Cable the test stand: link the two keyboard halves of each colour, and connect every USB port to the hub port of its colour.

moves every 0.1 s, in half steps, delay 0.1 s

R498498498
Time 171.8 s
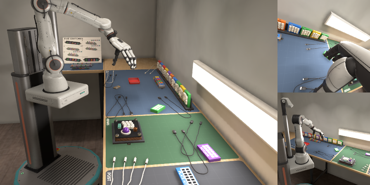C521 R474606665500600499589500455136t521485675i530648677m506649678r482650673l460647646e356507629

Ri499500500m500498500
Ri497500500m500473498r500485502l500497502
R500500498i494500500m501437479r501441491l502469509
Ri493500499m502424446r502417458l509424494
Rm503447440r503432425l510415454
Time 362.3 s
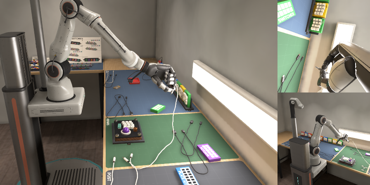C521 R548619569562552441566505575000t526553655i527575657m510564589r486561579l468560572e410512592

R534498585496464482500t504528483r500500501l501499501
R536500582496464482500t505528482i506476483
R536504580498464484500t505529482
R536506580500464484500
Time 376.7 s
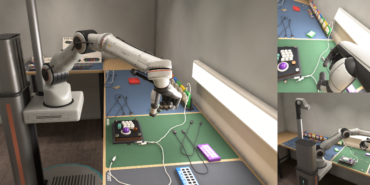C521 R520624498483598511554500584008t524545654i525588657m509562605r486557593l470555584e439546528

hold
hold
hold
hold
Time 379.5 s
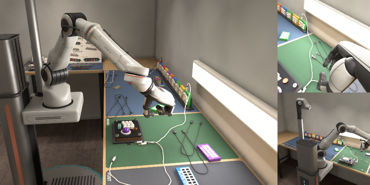C521 R519628505492597525592497540009t524545654i525588657m509562605r486557593l470556584e426528536

R504506518502536500500
R506510517502536500500
R506514517502536500500
R506518517502536500500
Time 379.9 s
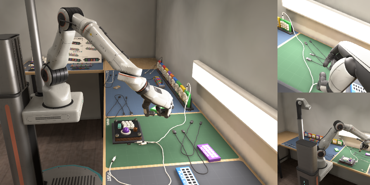C521 R521630509499596529599498512009t524545654i525588657m509562605r486557593l470556584e421522541

R506522517502536500500
R506528519502538500500
R506532519502538500500
R506538519502536500500
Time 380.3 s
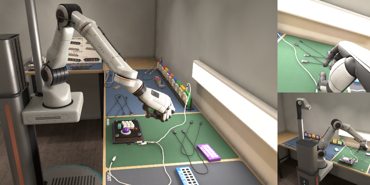C521 R523636512507595531599498484009t524545654i525588657m509562605r486557593l470556584e418519546

R508544519502536500500
R508548519502536502500
R508554519502536502500
R506560517502534500500
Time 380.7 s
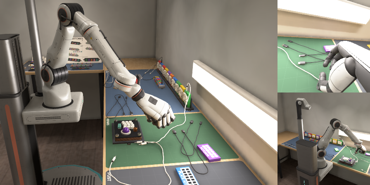C521 R526646516515594530590499457009t524545654i525588657m509562605r486557593l470556584e419518550

R504558514500526500500
R503550510500516500500
R503538506
R502528502
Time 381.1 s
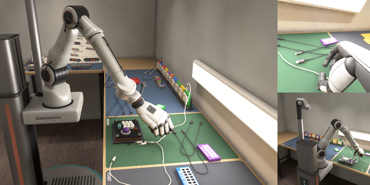C521 R527658519519594529582501443009t524545654i525588657m509562605r486557593l470556584e424521550

R500512500498500498500
hold
hold
R500498500
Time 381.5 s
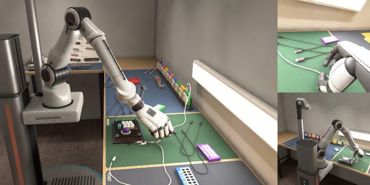C521 R527661519520594528582500443009t524545654i525588657m509562605r486557593l470556584e427522549

R500502500
R500516500
R498530500
R498530500
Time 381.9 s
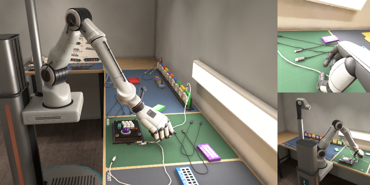C521 R527664519519594528582500443009t524545654i525588657m509562605r486557593l470556584e428523549

R498520500
R500510500
R498506500
R498502502
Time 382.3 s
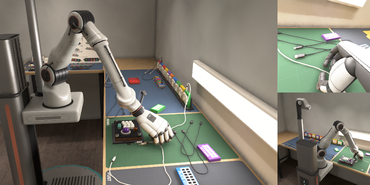C521 R527668519519594528582500443009t524545654i525588657m509562605r486557593l470556584e431526547

hold
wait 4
R498500498
hold
Ri499501500
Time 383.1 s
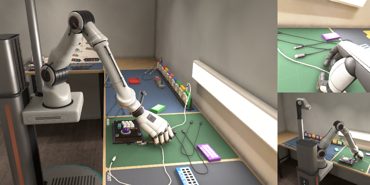C521 R527668519520594528582500443009t524545654i525588657m509562605r486557593l470556584e431526547

hold
hold
R498502500
Rt500500501
Ri500501500
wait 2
Rt499504500i500496500
hold
Ri500495500
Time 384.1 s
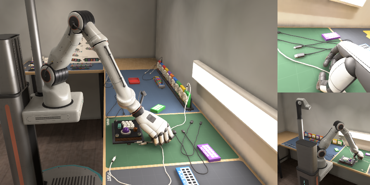C521 R527668519520594528582500443008t525546654i525588656m509562605r486557593l470556584e431526547

Rt500503500i501495500
hold
Ri501495500
Rt500503500i500495500
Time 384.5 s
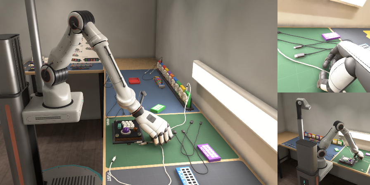C521 R527668519519594528582500443001t525550654i526582656m509562605r486557593l470556584e431526547

Rt500503501
Rt499503501i500495501
Rt499503500i500496500
Rt499504500
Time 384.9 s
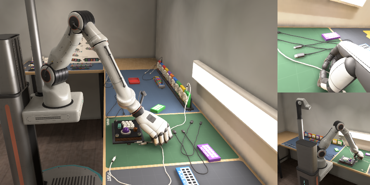C521 R527668519520594528582500443000t525553654i526577657m509562605r486557593l470556584e431526547

hold
Rt500504500i501496499
Ri501495499
Rt500503500
Rt500501500i500498499
Rt500505498i501495497m500500498r500500498l500500498
Rt500508496i501492495m500500495r500500496l501500496
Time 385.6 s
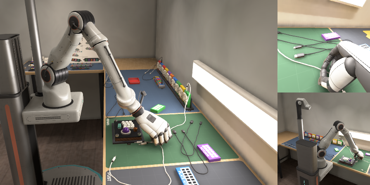C521 R527668519520594528582500443000t525557655i527574657m509562605r486557593l470556584e431526547

Rt501509496i502490495r500500496
R498502502m500500495r500500496l501501496
Rm500500496r500500496l501501496
Rm500500496r500501496
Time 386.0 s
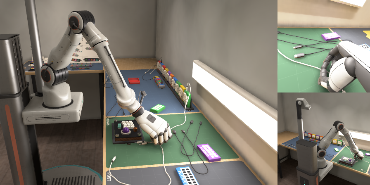C521 R527668519520594528582500443000t526557654i528574657m509562599r486557588l470556579e431526547

Ri501491494m500500496r500501496l500501497
R498498502m500500496r500501496l500501497
R498492502m500500496r499501496l500501497
R500482504m500501496l500501497
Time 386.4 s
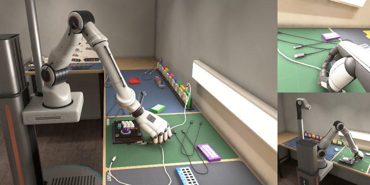C521 R527668519519594528582500443000t525557654i527574657m509562593r486558583l470558575e431526547

R505472509t500506497i501493496m500501497r499502498
R513470521t499504498i500495497m500502498r500502498l500501498
R520468534m500501499r500502499l500501499
R525470543r500502499
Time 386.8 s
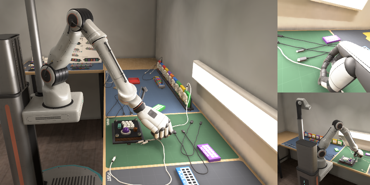C521 R529663522520594528582500443000t525557655i527574657m509564590r486560580l469559572e429524549

R528472549t500506497i501494496
R521480540i501493496
R510490519t501507497
Rt501508496i502491495
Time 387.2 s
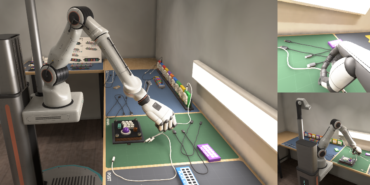C521 R534658530519594527582500443000t525557654i526574657m509564589r486561580l469560572e428522555

Rt501507497i502492496
Rt500504498i501495497m500500499
Rm501500500
Rm500500501l501500501
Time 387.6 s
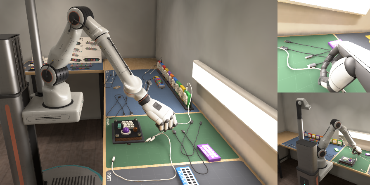C521 R535658530520594528582500443000t525557655i527574657m509564589r486561580l469560572e428522555

hold
hold
R495476511
R494454521
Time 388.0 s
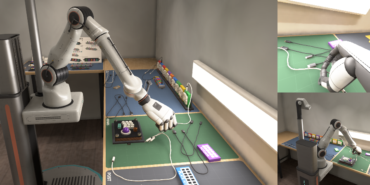C521 R534658530519594528582500443000t525557655i526574657m509564590r486561580l469560573e428522555

R491444525t500505498
R489450525t500506497i501494496
R489452525t501507497i502492496
R487456524502500502500t501508496i502492495m500500499
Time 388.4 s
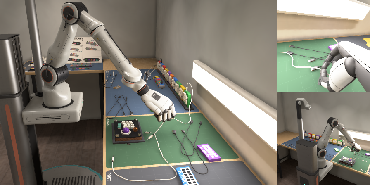C521 R533646535520594527582499442000t525557655i526574657m509564590r486561580l469560573e421516560

R484458522t501509496i502491495
R484460520i501490494
R484464520500498502500
R484470518
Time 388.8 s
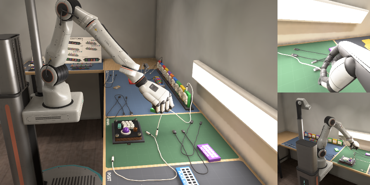C521 R531637540520594528582499442000t525557655i526574657m509564589r486561580l469560573e413512564

R487482512
hold
R498500500t501508496i502492495l500500499
Rt500505498i501494497
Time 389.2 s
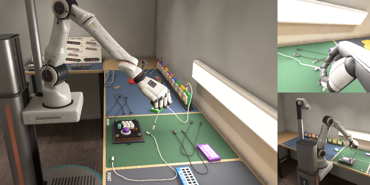C521 R529634542520594528582500443000t525557655i526574657m509564589r486561580l469560573e408511566

Rt500504498i501495497
Rm500500501l501499501
hold
hold
